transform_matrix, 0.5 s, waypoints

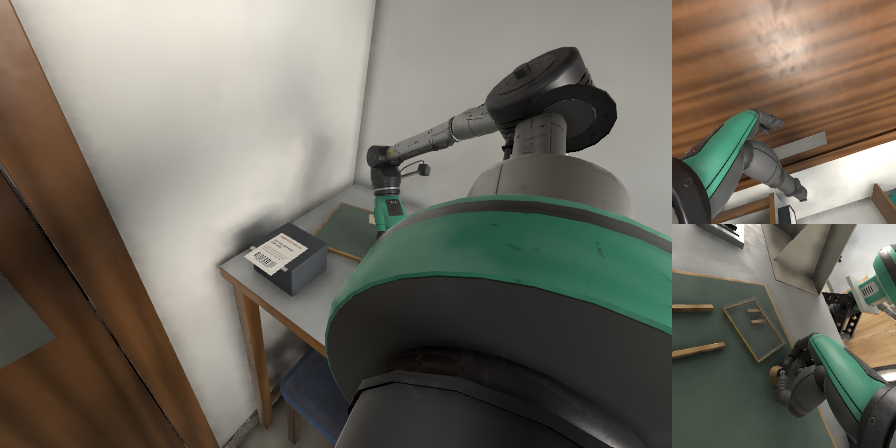R 197 -603 918, 4 -2 -100, -71 70 -5, 3, tips 17 34 106, 18 60 108, 6 43 74, -10 40 66, -21 39 60. L 346 221 1103, 21 -91 36, -98 -19 8, 96, tips 15 12 123, 21 -106 124, 4 -106 125, -13 -107 122, -28 -104 102. Base. Head -60 33. Camera 83 -77 1351, 37 -73 -58, -86 -50 8
right matrix: -0.699 -0.714 0.045 0.197 -0.715 0.699 -0.024 -0.603 -0.014 -0.049 -0.999 0.918; gripper: 0.003; thumb: 0.017 0.034 0.106; index: 0.018 0.060 0.108; middle: 0.006 0.043 0.074; ring: -0.010 0.040 0.066; little: -0.021 0.039 0.060
left matrix: 0.000 -0.978 0.208 0.346 0.370 -0.193 -0.909 0.221 0.929 0.077 0.362 1.103; gripper: 0.096; thumb: 0.015 0.012 0.123; index: 0.021 -0.106 0.124; middle: 0.004 -0.106 0.125; ring: -0.013 -0.107 0.122; little: -0.028 -0.104 0.102
base: 0.000 0.000 0.000
head: -1.048 0.575

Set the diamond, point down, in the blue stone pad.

right matrix: -0.698 -0.715 0.042 0.197 -0.716 0.698 -0.022 -0.603 -0.014 -0.045 -0.999 0.915; gripper: 0.000; thumb: 0.017 0.038 0.107; index: 0.018 0.057 0.108; middle: 0.007 0.043 0.074; ring: -0.010 0.040 0.067; little: -0.021 0.038 0.059
left matrix: 0.000 -0.978 0.208 0.346 0.370 -0.193 -0.909 0.220 0.929 0.077 0.362 1.104
head: -1.045 0.575
